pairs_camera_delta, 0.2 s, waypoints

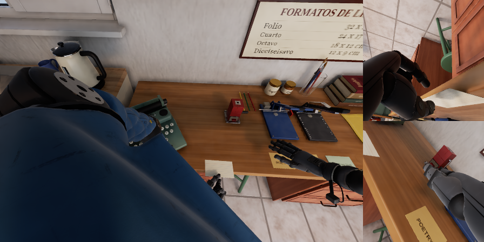R 444 191 633, -10 46 88, -50 -79 36, 28, tips 58 103 74, 33 142 97, 6 153 102, -22 144 97. L 165 259 654, 64 -61 47, -39 -78 -48, 13, tips 17 -26 123, 25 -67 125, 6 -44 75, -13 -40 66. Camera 1476, 0 -60 -80

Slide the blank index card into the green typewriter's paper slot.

R: position x=-1 y=-1 z=+0 rotation rx=+0.0 ry=+0.0 rz=+0.0 grip=-1 thumb thumb_x=+0 thumb_y=+0 thumb_z=+0 middle middle_x=+0 middle_y=+0 middle_z=+0 ring ring_x=+0 ring_y=+0 ring_z=+0 | L: position x=+1 y=-9 z=+6 grip=-4 thumb thumb_x=+0 thumb_y=-3 thumb_z=+0 index index_x=+0 index_y=+4 index_z=+0 middle middle_x=+0 middle_y=+0 middle_z=+1 ring ring_x=+0 ring_y=+0 ring_z=+0
